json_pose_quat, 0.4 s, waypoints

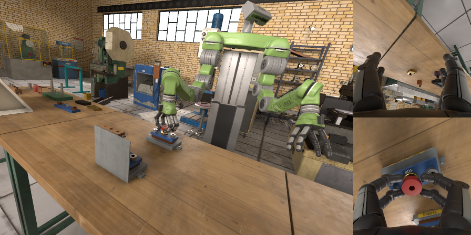R 570 -307 67, 0 0 -100, 58 81 0, 31, tips 18 -23 130, 18 24 130, -18 23 130, -18 -23 130. L 589 290 130, 46 9 -88, -41 90 -13, 126, tips 18 75 147, 18 -75 147, -18 -74 147, -18 74 146. Base. Camera 1269 -90 375, -93 -22 -30, -27 95 13
{"right": {"position": [0.570, -0.307, 0.067], "rotation": [0.002, 0.304, 0.953, 0.000], "gripper": 0.031, "thumb": [0.018, -0.023, 0.130], "index": [0.018, 0.024, 0.130], "middle": [-0.018, 0.023, 0.130], "ring": [-0.018, -0.023, 0.130]}, "left": {"position": [0.589, 0.290, 0.130], "rotation": [0.242, -0.221, 0.945, -0.011], "gripper": 0.126, "thumb": [0.018, 0.075, 0.147], "index": [0.018, -0.075, 0.147], "middle": [-0.018, -0.074, 0.147], "ring": [-0.018, 0.074, 0.146]}, "base": [0.000, 0.000, 0.000]}

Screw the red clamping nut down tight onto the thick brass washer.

{"right": {"rotation": [0.000, -0.143, 0.990, 0.002]}, "left": {"position": [0.589, 0.291, 0.130], "index": [0.018, -0.074, 0.147], "middle": [-0.018, -0.073, 0.147], "ring": [-0.018, 0.074, 0.147]}}
